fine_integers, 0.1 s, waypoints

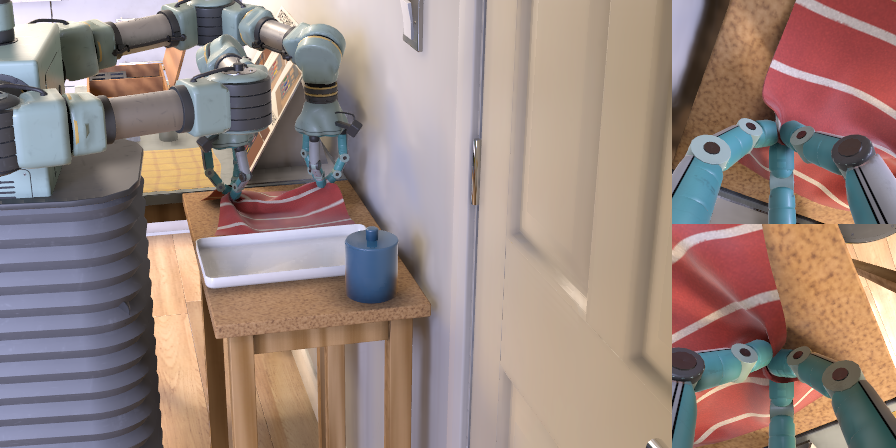R 368 196 44, 0 0 -100, -56 83 0, 7, tips 0 -17 143, -1 -4 143, -13 5 144. L 539 207 54, 0 0 -100, -43 -90 0, 0, tips 0 5 147, 7 -7 148, -7 -6 143. Base. Camera 344 -1715 732, 10 92 -37, 99 -12 -1
36810,19564,4366,9212,-30016,5,700,0,-1728,14332,-103,-356,14264,-1251,511,14352,53917,20717,5362,-30621,6992,-17,41,0,523,14714,739,-741,14769,-666,-593,14312,0,0,0

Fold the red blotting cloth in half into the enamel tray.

36734,19558,5269,9118,-30038,80,2323,0,391,13102,-3033,-1700,11355,1860,-1021,11926,53971,20728,5319,-30632,7053,-37,3895,0,-2542,12382,-3020,1758,11031,2031,1204,11814,-1,46,-4
